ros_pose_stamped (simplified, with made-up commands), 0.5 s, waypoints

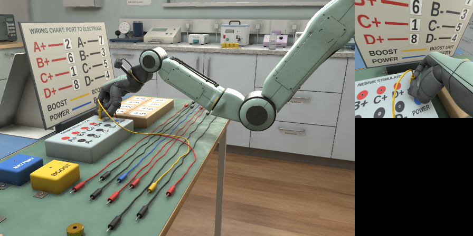R 784 49 778, 28 38 -88, 82 -57 2, 0, tips 23 43 129, 25 67 131, 8 54 76, -13 52 68. Base. Camera 235 881 1084, 31 -90 -30, -94 -33 1
pose: {position: {x: 0.7844, y: 0.0493, z: 0.7781}, orientation: {x: -0.858, y: -0.451, z: -0.222, w: 0.107}}
gripper: {position: 0.0000}
thumb: {thumb_x: 0.0226, thumb_y: 0.0427, thumb_z: 0.1289}
index: {index_x: 0.0245, index_y: 0.0667, index_z: 0.1311}
middle: {middle_x: 0.0083, middle_y: 0.0544, middle_z: 0.0759}
ring: {ring_x: -0.0134, ring_y: 0.0521, ring_z: 0.0675}
base: {forward: 0.0000, left: 0.0000, turn_left: 0.000}

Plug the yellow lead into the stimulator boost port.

pose: {position: {x: 0.7847, y: 0.0517, z: 0.7626}, orientation: {x: -0.862, y: -0.452, z: -0.207, w: 0.102}}
thumb: {thumb_x: 0.0248, thumb_y: 0.0616, thumb_z: 0.1191}
index: {index_x: 0.0286, index_y: 0.0487, index_z: 0.1204}
middle: {middle_x: 0.0083, middle_y: 0.0544, middle_z: 0.0760}
ring: {ring_x: -0.0133, ring_y: 0.0520, ring_z: 0.0676}
